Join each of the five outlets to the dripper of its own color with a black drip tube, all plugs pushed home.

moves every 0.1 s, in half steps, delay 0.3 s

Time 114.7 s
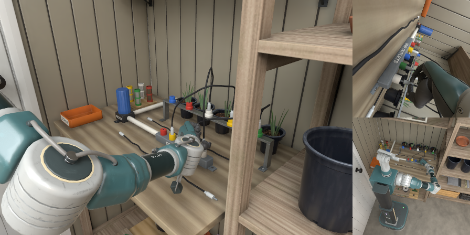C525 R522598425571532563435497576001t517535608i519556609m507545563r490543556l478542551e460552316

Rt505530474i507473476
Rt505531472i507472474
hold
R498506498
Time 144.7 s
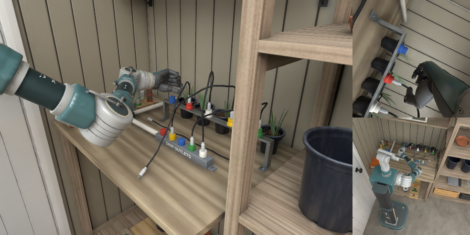C525 R507575485596528490510499599014t517527606i517568608m507543574r490540566l478539560e458561384

R420534416496466541500e521504389
R433534411494464539500e528486384
R449530407492464538500e534468381
R463526405488464538500
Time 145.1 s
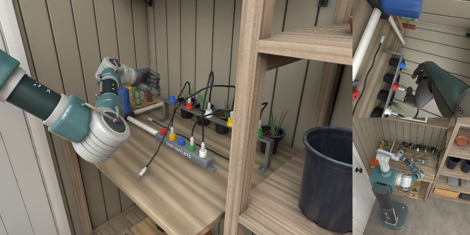C525 R485578476585552506493500600014t517527606i517568608m507543574r490540566l478539560e459566371

R480520402486464539500
R493516402484464537500
R504514400482464537500
R512512399479464536500
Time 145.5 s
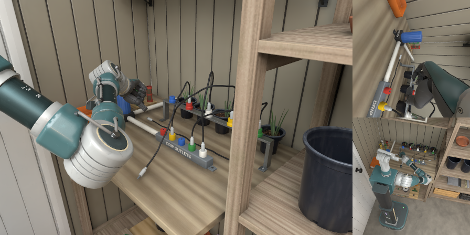C525 R473585458564573522468500595014t517527606i517568608m507543574r490540566l478539560e465561347

R518514398477466534500
R519518400475466532500
R519530400474464530500
R519548404474464528500
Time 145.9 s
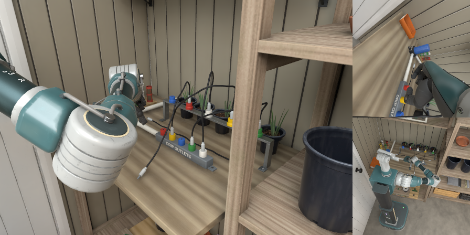C525 R472589438538589524445501583014t517527606i517568608m507543574r490540566l478539560e471544327

R515576417475470524500
R512594433478478518500
R506586461485488510500
R502560486
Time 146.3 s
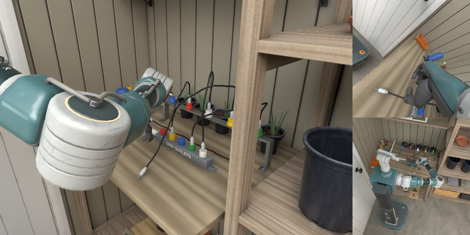C525 R475595417513598514426500567014t517527606i517568608m507543574r490540566l478539560e470538320

R498532498
hold
R498502500
hold
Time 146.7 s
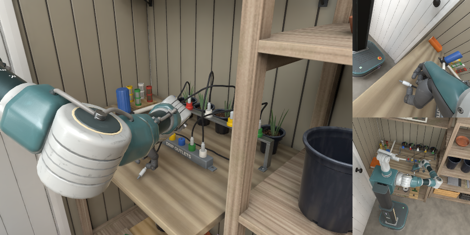C525 R476612408503600505419500559014t517527606i517568608m507543574r490540566l478539560e469543322

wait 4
R496502503500498500500
R497506507
R497508509
R497508509
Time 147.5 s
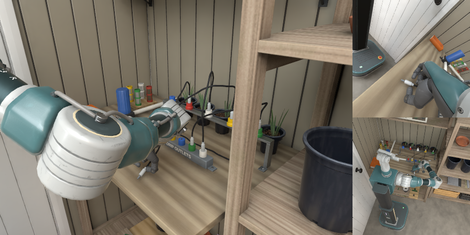C525 R476614408503600504419500559014t517527606i517568608m507543574r490540566l478539560e469544322

R495508507502500498500
R495508507
R497508505
R498510502
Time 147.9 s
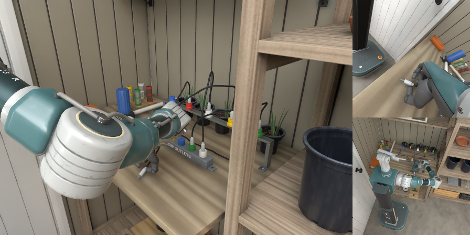C525 R476615409503600504419500558014t517527606i517568608m507543574r490540566l478539560e469545324

hold
hold
hold
R496500499t500503500i500497500
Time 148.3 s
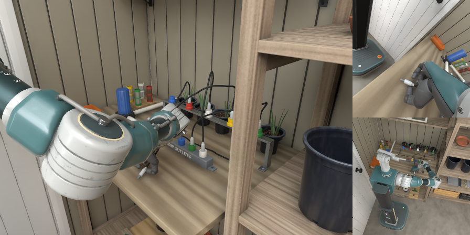C525 R476617410504600505419500558014t517527606i517568608m507543574r490540566l478539560e469546325

R493500497t500505500i501495500
hold
Ri501495500
R498500500i500495500
Rt500501500i500495500
